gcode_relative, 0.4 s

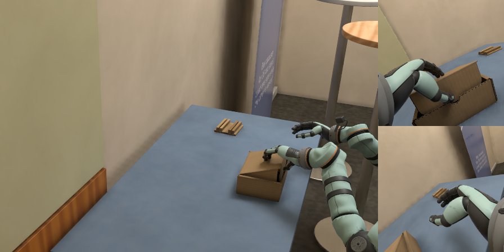R 509 -190 117, 89 39 -26, 40 -92 0, 34, tips 13 16 104, 18 63 105, 3 63 105. L 541 2 91, 41 -44 -80, -90 -3 -44, 50, tips 12 -8 105, 18 -68 106, 4 -74 105. Base. Camera 374 1384 832, 29 -86 -42, -94 -33 4

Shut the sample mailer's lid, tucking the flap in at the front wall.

T1 G91 G1 X0.0 Y0.0 Z0.0 A0.0 B0.0 C0.0 S44.8
T2 G91 G1 X-3.7 Y-0.5 Z1.2 A-0.4 B13.2 C0.1 S44.1
T2 M100 (thumb) 1.6 0.6 0.1
T2 M100 (index) 0.0 -1.1 0.0
